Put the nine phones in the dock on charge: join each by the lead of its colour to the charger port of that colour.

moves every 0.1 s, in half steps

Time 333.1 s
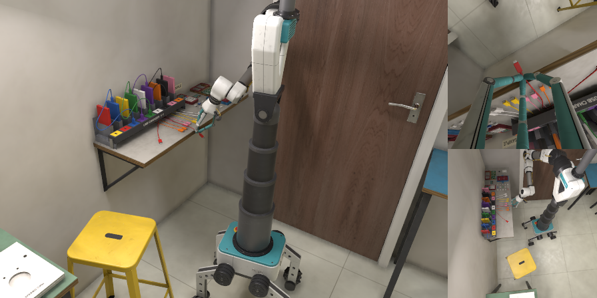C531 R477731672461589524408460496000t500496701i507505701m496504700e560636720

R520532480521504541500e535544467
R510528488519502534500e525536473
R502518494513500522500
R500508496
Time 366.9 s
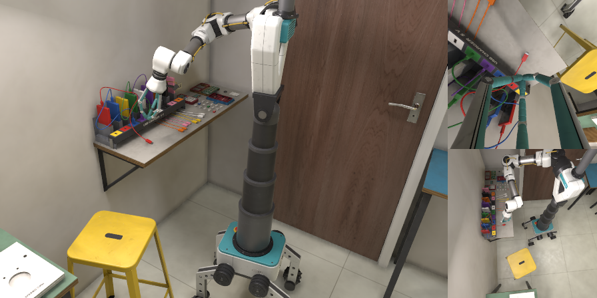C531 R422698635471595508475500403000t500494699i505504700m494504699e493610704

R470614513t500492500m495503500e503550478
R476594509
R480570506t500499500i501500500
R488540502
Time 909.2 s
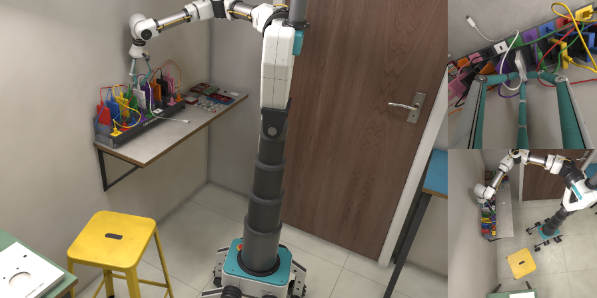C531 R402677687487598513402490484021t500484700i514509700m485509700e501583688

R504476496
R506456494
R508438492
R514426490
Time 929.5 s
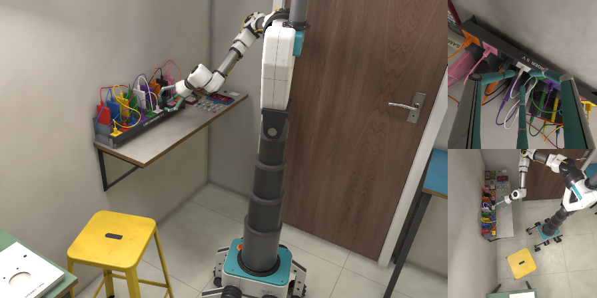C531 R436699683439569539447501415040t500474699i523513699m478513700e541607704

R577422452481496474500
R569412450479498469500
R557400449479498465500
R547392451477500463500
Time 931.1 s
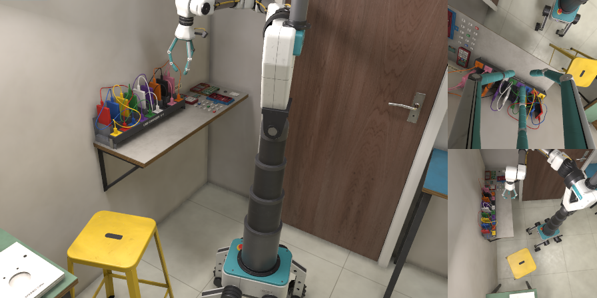C531 R459648659491599505448500414040t500474699i523513699m477513700e541577706

hold
R482498492500504502500t500502500i498499500m503498500
R460496483500508504500t500505500i496498500m504497500
R431496474500514506500m504497500
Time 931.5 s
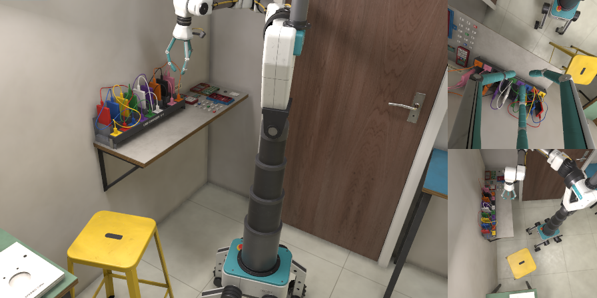C531 R455648658490599505446499416033t500477699i520512699m480511700e539577706

R407494466502520508500t500505500i496498500m504497500
R391494459502524508500t500505500i496497500m504498500e405488466
R383494455500526510500t500503499i495497499m505498499e403484460
R379492455500526510500t500514495i482489493m518490493e405488456
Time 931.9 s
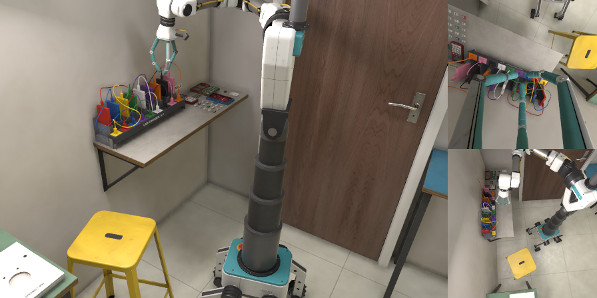C531 R439647653487599507437497423023t500482699i516509699m485509699e523575701

R379494455500526512500t500503499i497498499m504498499e407496452
R379494455500528512500t500509498i489494496m511493496e407498446
R379494455500528512500t500493503i509506504m490506504
R377492455502528512500
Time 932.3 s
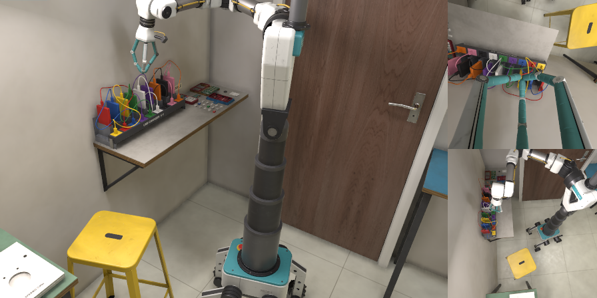C531 R415647646483598509424493436010t500487698i509505697m491505698e506574691

R377492455502526512500
R379496457502524512500
R383502461500524512500e420510422
R391512469500520510500e430512424
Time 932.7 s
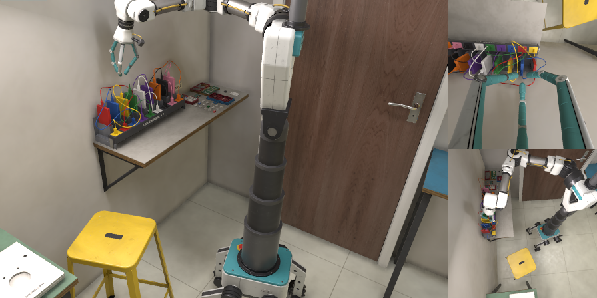C531 R394647640479597513416489447022t500483699i515509699m485509699e491575678

R400520478500516508500e440516429
R410532488e448522433
R420542496
R434548502
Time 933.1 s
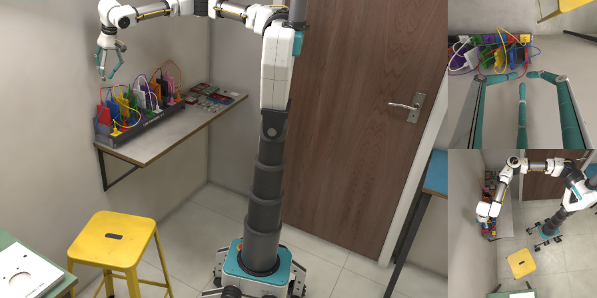C531 R378653638478597514413487452022t500483699i515509699m485509700e480577666

R450550503
R468550501
R482548500
R492548500
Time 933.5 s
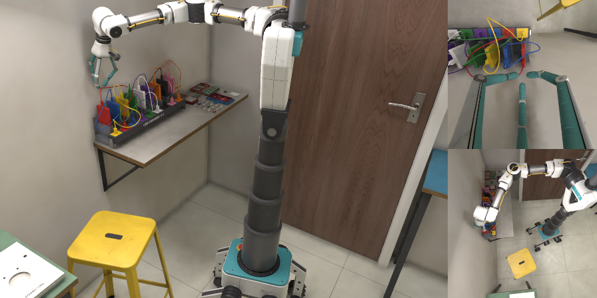C531 R373660639477596514413487452022t500483699i515509699m485509700e476583660

R498548500
R500550498
R502548496t500501500i498499500m502499500
R502544496t500504499i493496498m507496498
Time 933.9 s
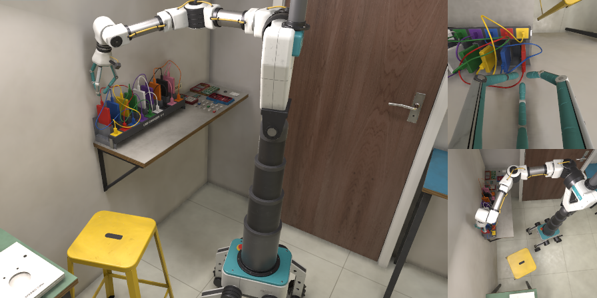C531 R372670639477596514413486452020t500484699i514508699m486508699e476588659

R502538494t500501500i499499500m502499500
R502534494t500505499i493496498m507496498e498514492
R504532494t500499501i503501501m497502501
R502520494
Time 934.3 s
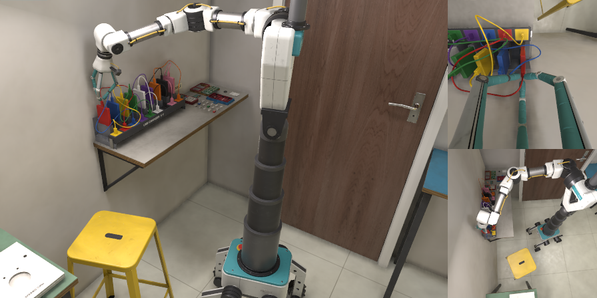C531 R372676639477596514414486452012t500487699i510506698m490506699e475591658

Rt500497501
Rt500498501
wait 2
Rt500506500i496498500m504498500
hold
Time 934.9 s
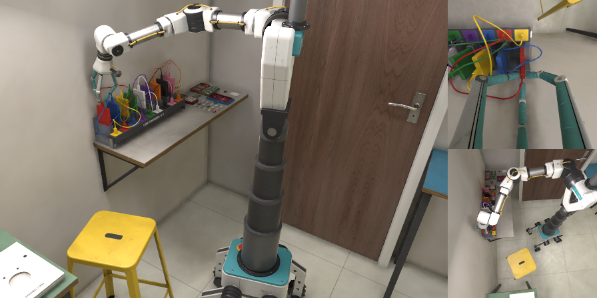C531 R372677638477596514414486452018t500484700i513507699m487508699e475591657

Rt500506499i496498500m504497500
Rt500506499i496498500m504497500
Rt500506500i496498500m504498500
Ri496498500m504498500
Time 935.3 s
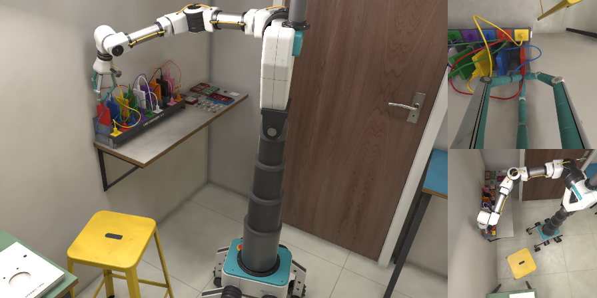C531 R372677638477596514414486452004t500493700i508505700m493504699e475591657

Rt500498500i500499500m504498500
Rm505497500
Rt500505498i495497498m504498498
R502498498t500511497i490494496m508496496
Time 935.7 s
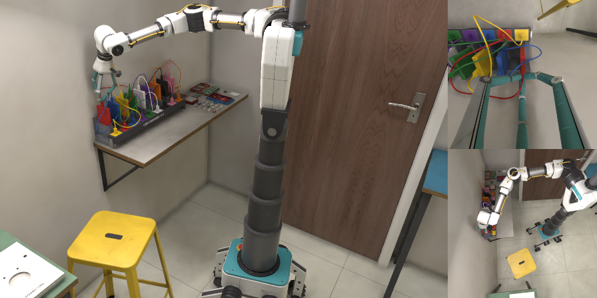C531 R372677638477596514414486452004t500491700i509505700m495503700e475591657

Ri489494496m508496496
hold
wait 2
R504500496498502496500t500510496i488492495m510494495
R504502494496502492500m510493495
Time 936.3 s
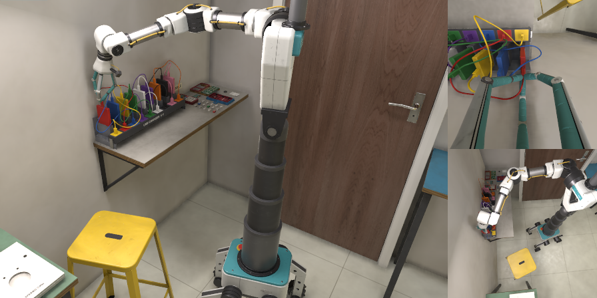C531 R372677639477596514413486452002t500495699i508505700m495504700e475591657

R504506494496500492500i487492495m511493495
R502508494t500511497
R504512496498500498500t500512496i486491494m512492494
R504516498t500513495i484489493m514491493
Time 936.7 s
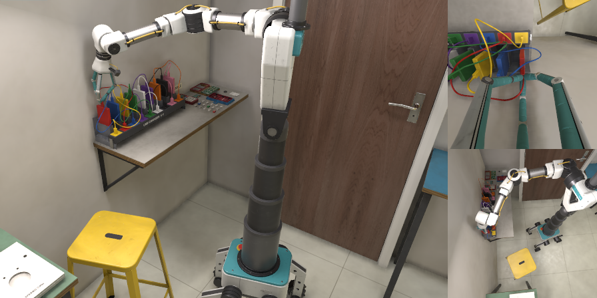C531 R373678638481597512413488452001t500496699i507506700m495504699e474592655

R504520498t500513495m515490493
R502522498
R502524496
R502526498
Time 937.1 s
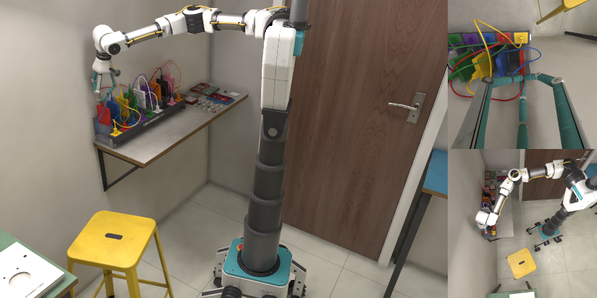C531 R372678638480597511413488453000t500496699i507506699m495504699e474593655

hold
hold
R502528498t500513495i482488493m516489493
R502530498i482488492
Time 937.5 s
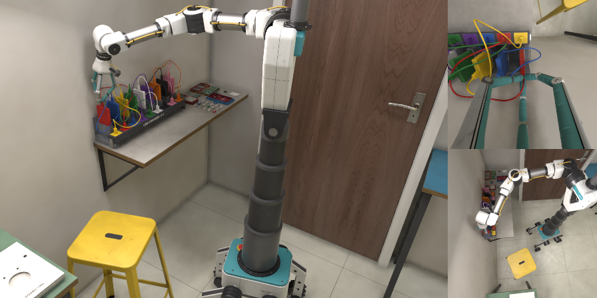C531 R373678638480597511413488453000t500496699i507506699m495504699e474593654

R502534500t500514495
R502536500
hold
hold
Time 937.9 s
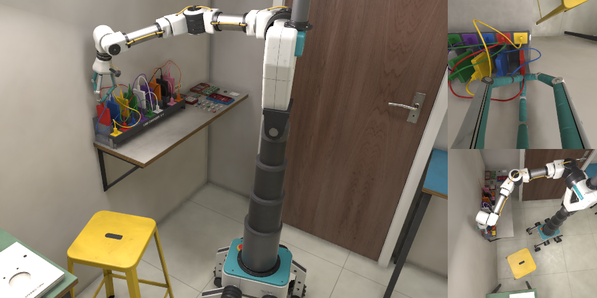C531 R373678638480597511413487453000t500496699i507506699m496504699e474593654

hold
hold
R502526500
R502516500
R502508500
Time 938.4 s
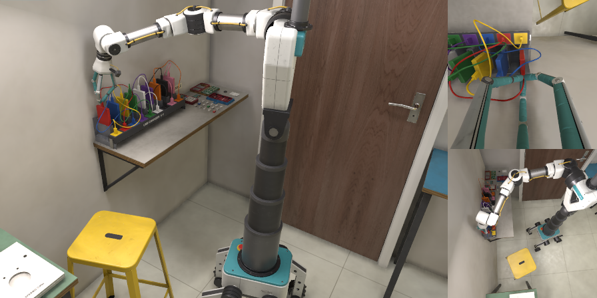C531 R373678638480597511413488453000t500496699i507506699m496504699e474593654

R502500500t500513495
R502496500t500507497i488491495m510493495
R502494498t500496500i498497499m499499499
Rt500489500i506502500m491504500
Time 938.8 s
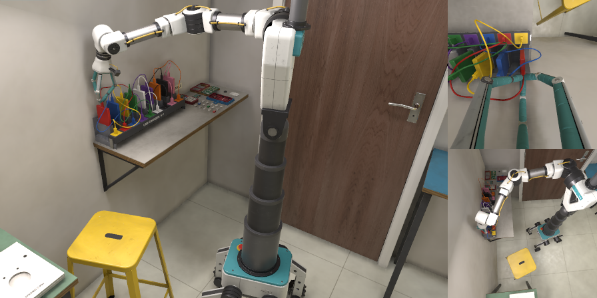C531 R373678638481598511413488453001t500494699i508506699m495504699e474593655

Rt500488501i507503501m490505501
Rt500490501i507504501m491505502
Rt500497501i503501501m497502501
hold
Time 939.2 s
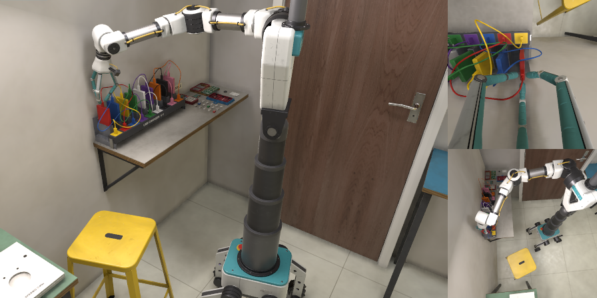C531 R373678638481598511413488453022t500482700i514509700m486508700e474592655

hold
R502482498502500502500m499500500
R502466500504500506500
R504454500504500508500
R506448500504500508500e508474520
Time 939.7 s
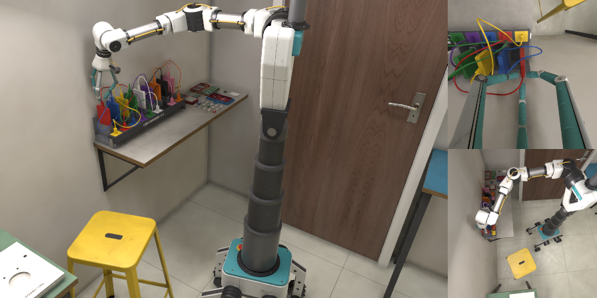C531 R373674638479597513413487453022t500483700i515508700m485509700e475590657

R504440498e506466512
R506434496
R508428494
R516430492
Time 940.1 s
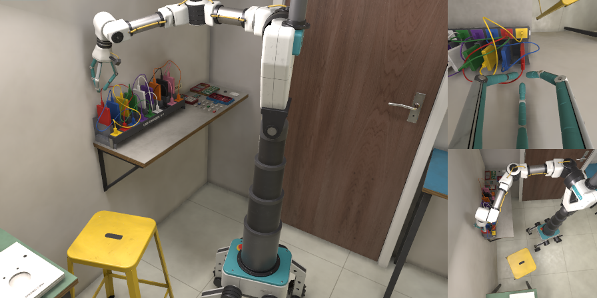C531 R373663638476596514413485452022t500483700i515508700m485509700e477584660

R532432489
R552436483
R577442474e537464551
R597444470t500498500i501501500m499501500
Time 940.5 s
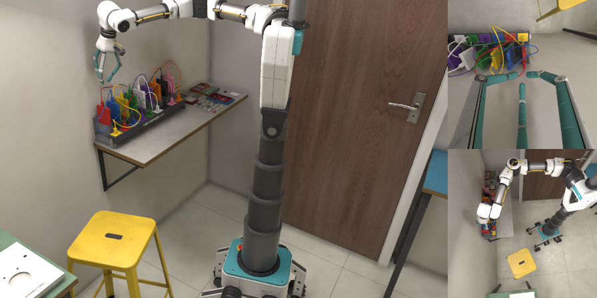C531 R380653636476596514413485452022t500483700i515508700m485509700e481579666

R611452469500498498500t500493500i506504500m494504500
R617456469500494496500t500488500i511507500m490506500
R619464471498492492500t500488500i511506500m490506500
R621472475498488488500i507504499e549478549
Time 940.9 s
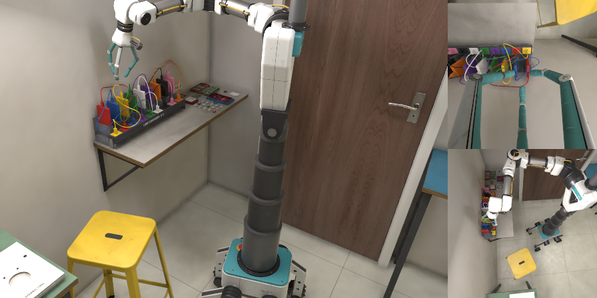C531 R399645631477596513414486450044t500471700i524514700m476514700e489574676

R623480479496486486500
R622484481496482486500
R616488483496482486500
R608490485496484486500
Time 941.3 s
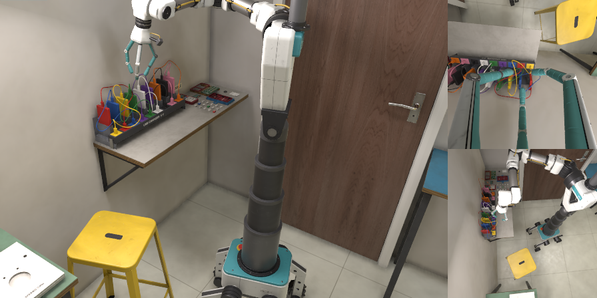C531 R419643628482598509419491443050t500468700i527516699m473516700e498571684

R588492486498486488500
R566492488498490490500
R540494491e516492510
hold
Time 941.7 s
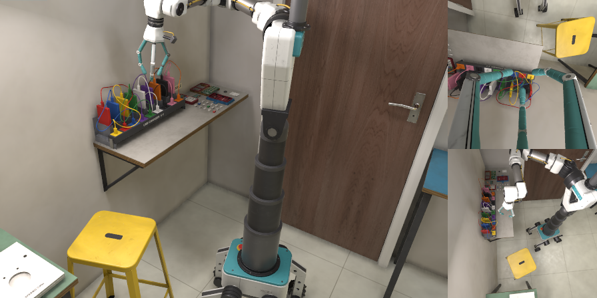C531 R432642626487599507422494438050t500468700i527516699m473516700e503571688

hold
R502498496
hold
hold
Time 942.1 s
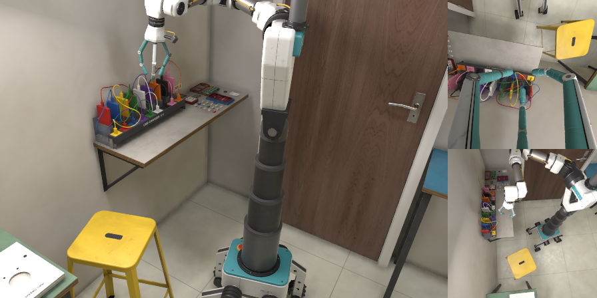C531 R433642626488599507422495437050t500468700i527516699m473516700e503570688

hold
hold
hold
hold
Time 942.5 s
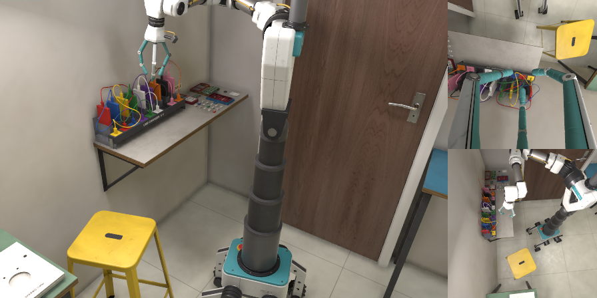C531 R433642626488599507422495437050t500468700i527516699m473516700e503570688

hold
hold
hold
hold
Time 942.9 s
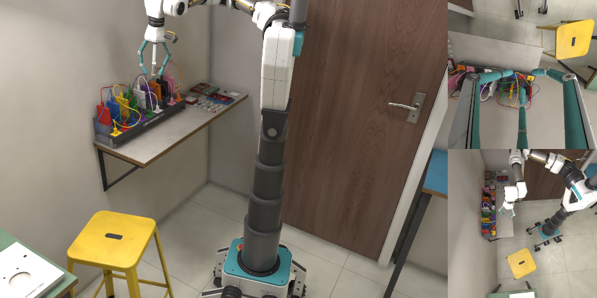C531 R433642626488599507422495437050t500468700i527516699m473516700e503570688

done
